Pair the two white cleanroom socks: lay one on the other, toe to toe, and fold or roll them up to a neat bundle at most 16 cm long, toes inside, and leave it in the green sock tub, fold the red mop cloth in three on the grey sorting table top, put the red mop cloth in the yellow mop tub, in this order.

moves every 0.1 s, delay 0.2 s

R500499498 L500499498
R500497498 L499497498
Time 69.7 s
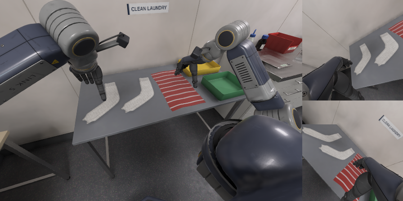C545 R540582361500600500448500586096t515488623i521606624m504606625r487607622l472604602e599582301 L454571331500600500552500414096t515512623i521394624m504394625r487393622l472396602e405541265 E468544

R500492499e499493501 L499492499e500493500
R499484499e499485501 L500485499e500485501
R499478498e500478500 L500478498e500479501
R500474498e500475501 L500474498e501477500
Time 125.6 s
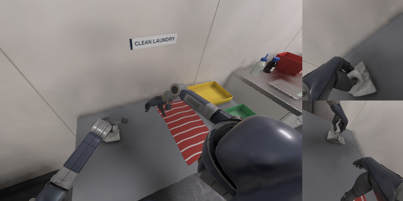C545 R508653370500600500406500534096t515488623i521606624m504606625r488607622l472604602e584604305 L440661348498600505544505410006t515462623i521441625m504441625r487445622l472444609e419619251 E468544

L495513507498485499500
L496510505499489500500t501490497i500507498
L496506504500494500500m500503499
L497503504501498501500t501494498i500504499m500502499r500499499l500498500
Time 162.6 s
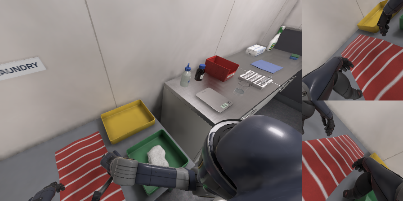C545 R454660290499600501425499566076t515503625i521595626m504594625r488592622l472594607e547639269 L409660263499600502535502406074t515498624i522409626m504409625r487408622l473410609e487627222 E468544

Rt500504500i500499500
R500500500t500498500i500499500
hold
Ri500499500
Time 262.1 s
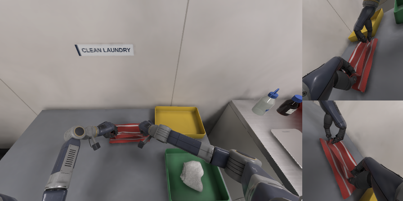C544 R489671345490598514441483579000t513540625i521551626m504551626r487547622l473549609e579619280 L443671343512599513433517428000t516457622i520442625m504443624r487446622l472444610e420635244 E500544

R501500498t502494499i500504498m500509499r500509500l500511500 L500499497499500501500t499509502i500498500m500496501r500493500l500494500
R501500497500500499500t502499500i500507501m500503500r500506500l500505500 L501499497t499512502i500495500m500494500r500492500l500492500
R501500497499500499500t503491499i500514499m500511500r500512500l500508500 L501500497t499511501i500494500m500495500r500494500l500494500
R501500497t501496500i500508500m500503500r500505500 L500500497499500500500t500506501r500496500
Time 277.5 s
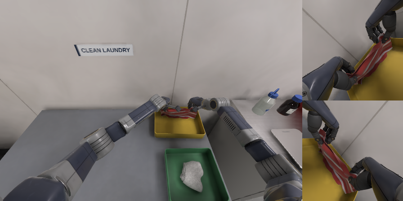C545 R568656377496599514470485594001t516543622i521559625m504558625r487554622l472555609e599610271 L525655378505599513462514409000t517458623i522443625m504443625r487447622l472445609e451609298 E500544

R498520477e500511481 L498520477e492513489
R499518479 L498518478
R499517481 L499517480
R499515485 L498515486
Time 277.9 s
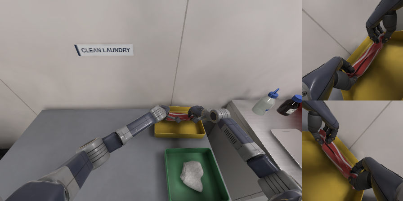C545 R567666365496599514470486594001t516543622i521559625m504558625r487554622l472555609e598618259 L524665367505599513462514409000t517458623i522443625m504443625r487447622l472445609e446617291 E500544

R499514491 L499514491
R499512497 L499513497
R500511501 L499511501
R499508502 L499507503
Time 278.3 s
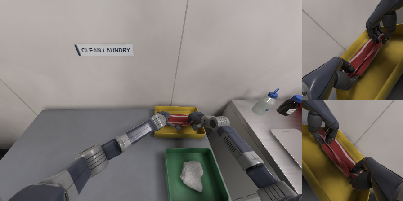C544 R567672362496599513470486594001t516543622i521559625m504558625r487554622l472555609e596621255 L524672363505599513462514409000t517458623i522443625m504443625r487447622l472445609e446621288 E500544

R499504502 L499504502
L499502500m501503499
hold
hold
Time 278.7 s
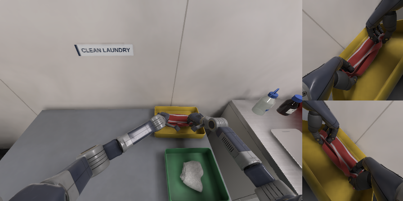C544 R567674363496599513470486594001t516543622i521559625m504558625r487554622l472555609e596621256 L524674365505599513462514409000t517458623i522443625m504443625r487447622l472445609e447620288 E500544

hold
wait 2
R499500498 L499500498i499508498
R499500496499500499500t500504498i500494498m500498499r500501500l500502500 L499500496499500500500t499495498i499505499m500501499r500498500l500498500
R499500495t499495501i500499499m500501500r500506500l500506500 L499500496t498503501i499499500m500498500r500493500l500494500
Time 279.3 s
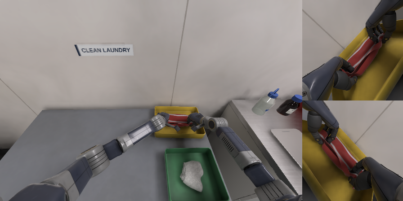C544 R567674363496599513470486594001t516543622i521559625m504558625r487554622l472555609e596621256 L524674365505599513462514409000t517458623i522443625m504442625r487447622l472445609e447620288 E500544

R499500496499500500500t499489502i500503500m500503500r501507499 L499500496499500501500t498509501i500495500m500496500r500493499l499492500
R499499496499500500500t499485502i500508500m500508500r501510499l500508500 L499499496498500501500t498514501i500490500m500492500r500489500l500492500
R499498496498500499500t499490501i500506500m500504500r500505500l500506500 L499498496t499509501i500494500m500497500r500495500l501495500
R499499496t499490500i500509500m500508500r500509500l501508500 L499499496499500500500t500510500i500491500m500492500r500490500l500491500
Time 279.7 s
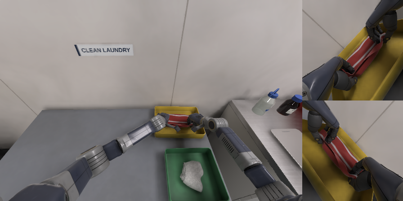C545 R567675361496599512470487595006t516538623i521559625m504559625r487558622l472559609e596622255 L524675363505599512462512408006t516462624i521442625m504441625r487442622l472440609e447621288 E500544

R499499496t500497500i500503500m500503500r500504500l500506500 L499499495499500500500t500504500i500496500m500496500r500495500l501494500
R499499495499500500500t500492500i500508500m500509500r500509500l500510500 L500499495499500500500t500508500i500492500m500491500r500491500l500490500
R499498495498500499500t500497500i500503500m500504500r500504500l500505500 L499499496499500501500t500503500i500497500m500496500r500497500l501496500
R499499496t500491500i500509500m500509500r500509500l500510500 L499499496499500501500t500509500i500492500m500491500r500491500l500491500
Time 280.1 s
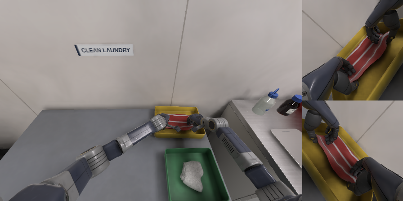C545 R567675360497599510470489595027t515526624i521568625m504568625r488568621l473568609e596622255 L524674361504599509462510408027t515474624i521432625m504432625r487432622l472430609e446621287 E500544

R499499496499500500500t500497500i500503500m500503500r500503500l500504500 L499498496499500500500t500504500i500497500m500497500r500497500l500497500
R499499496499500500500t500491500i500509500m500508500r500509500l500508500 L499499496499500500500t500509500i500491500m500492500r500491500l500491500
R499498496499500499500t500497500i500503500m500503500r500503500l500503500 L499499496499500500500t500503500i500497500m500497500r500497500l500497500
R498495497t500494500i500505500m500505500r500506500l500505500 L499496497499500500500t500505500i500495500m500495500r500495500l500495500
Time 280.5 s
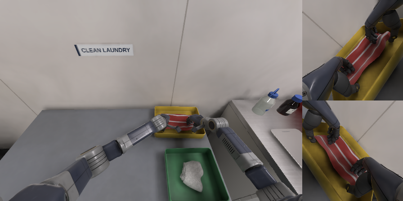C545 R567674358497600508470492595042t515519624i521576625m504576625r488576622l472578610e596622254 L524674360503600508462508408042t515482624i521425625m504424625r487424622l472422609e446621287 E500544

R499491498 L499491498t500503500r500497500
R499485498499500500500t500496500i500503500m500503500r500503500l500503499e507493504 L499484498499500500500t500504500i500497500m500497500r500497500l500497500
R499478498t500497500i500503500m500503500r500503500l500503500 L499478498t500503500i500497500m500497500r500497500l500497500
R500471497499500500500t500497500i500503500m500503500l500503500 L499472497499500501500t500503500i500497500e497492509
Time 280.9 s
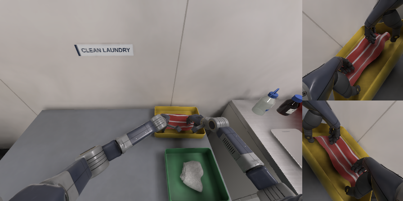C545 R567672357498600507470493595054t515513624i521581625m504581625r488582622l472584610e598620254 L524672359503600506462507408053t515487624i521419625m504419625r487418622l472416610e446621288 E500544

R500466495499500499500t500497500i500503500m500503500r500503500l500503500 L498467496t500503500i500496500m500497500r500497500l500497500e496490510
R500462493498500499500t500497500i500503500m500503500r500503500l500502500 L496461493499500501500t500504500m500497500r500497500l500497500
R501459489t500497500i500503500m500503500r500503500l500503500 L494458489498500500500i500497500m500496500r500497500
R504460481t500497500i500503500m500503500r500503500 L491461482t500503500i500498500r500497500l501499499
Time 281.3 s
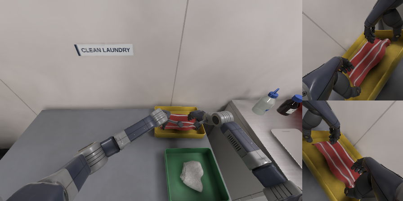C545 R567661356499600506470494595060t515510624i521584625m504584625r488585622l472587609e600618255 L524661358502600505462506408059t515490624i521416625m504416625r487416622l472413610e444618290 E500544

R505465474l501501500e513492487 L487465474i500498500l500498499
R506471469499500500500 L485471469
R506476468 L485476468
R505483475 L488484476e491501496
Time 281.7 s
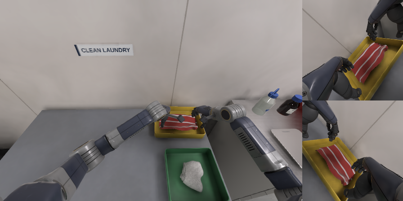C545 R569643347499600504470495595067t515506624i521588625m504588625r487588622l473589609e606613249 L519643349502600504462504408066t515494624i521413625m504413625r487412622l473413610e439618290 E500544

R503490484 L492491485
R500496493 L496496493
hold
hold
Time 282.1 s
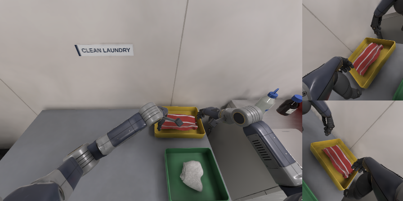C544 R571637339499600504470496595067t515506624i521588625m504588625r487588622l473590609e607613244 L515637341502600504462505408067t515494624i521412625m504413625r487412622l473413610e437619289 E500544

hold
R499499498
hold
hold
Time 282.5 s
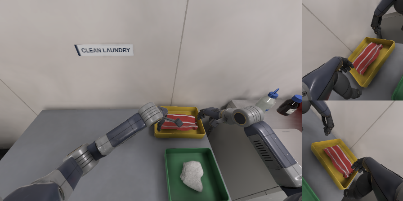C545 R571637338499600503470496595067t515506624i521588625m504588625r487588622l473590609e607613244 L515637341502600503462504408067t515494624i521412625m504413625r487412622l473413610e437619288 E500544

L498499499
hold
hold
hold
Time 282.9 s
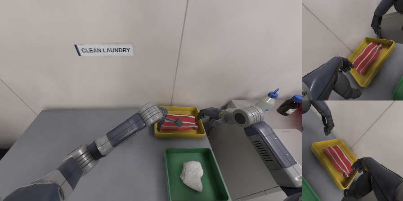C544 R571637338499600503470496595067t515506624i521588625m504588625r487588622l473590609e607613244 L514637341502600503462504408067t515494624i521412625m504413625r487412622l473413610e436619288 E500544

hold
L499500499
hold
hold
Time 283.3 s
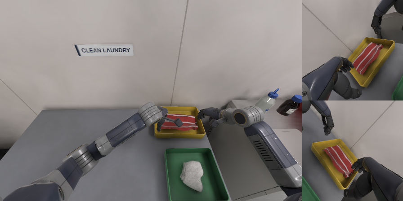C544 R571637338499600503470496595067t515506624i521588625m504588625r487588622l473590609e607613244 L514637341502600503462504408067t515494624i521412625m504413625r487412622l473413610e436619288 E500544

hold
hold
hold
hold
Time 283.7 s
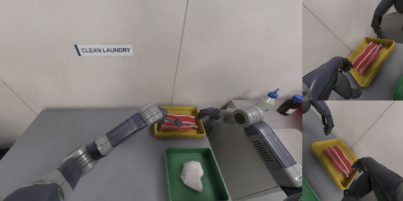C544 R571637338499600503470496595067t515506624i521588625m504588625r487588622l473590609e607613244 L514637341502600503462504408067t515494624i521412625m504413625r487412622l473413610e436619288 E500544

done
